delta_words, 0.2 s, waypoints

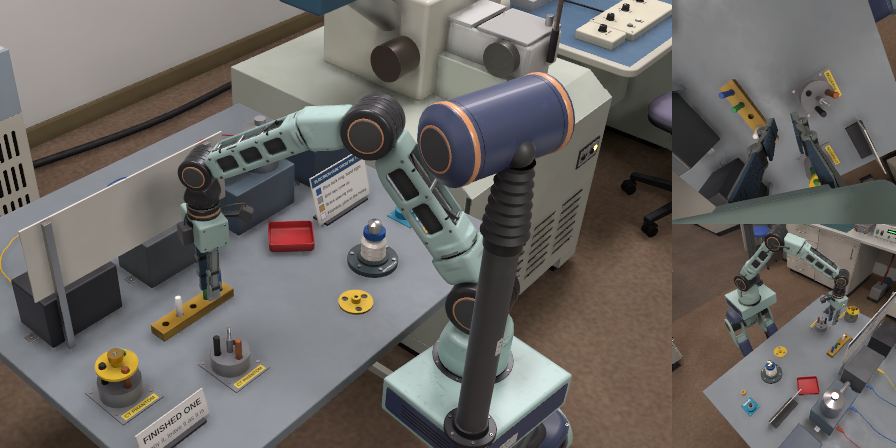R -222 1167 1361, 0 100 0, 51 0 -86, 27. Base. Camera 1317, 2 59 80, 100 -3 0

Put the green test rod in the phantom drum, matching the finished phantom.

R left 9 away 41 ccw 10 B500500500
